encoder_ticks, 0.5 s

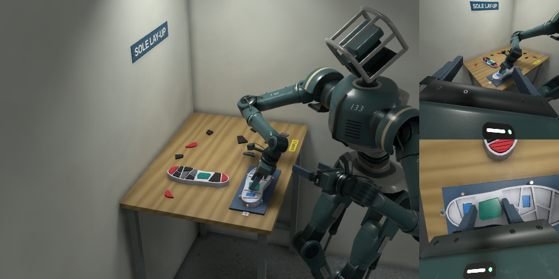R joints 66 40 -90 124 -138 101 121, 400 -173 51, 36 -27 -89, -61 -79 -1, 57. L joints 23 46 5 109 -55 75 -65, 427 207 341, 18 -98 -7, -94 -15 -31, 110. Torso joints 409. Base. Camera 1263 1256 1179, -37 -79 -49, -89 45 -4
2794,2501,1018,3455,483,3198,3423,57,2313,2566,2101,3291,1420,2896,1306,110,409,0,0,2048

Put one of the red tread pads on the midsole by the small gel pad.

2834,2683,1058,3522,537,3107,3243,39,2313,2566,2102,3291,1420,2896,1306,110,409,0,0,2048
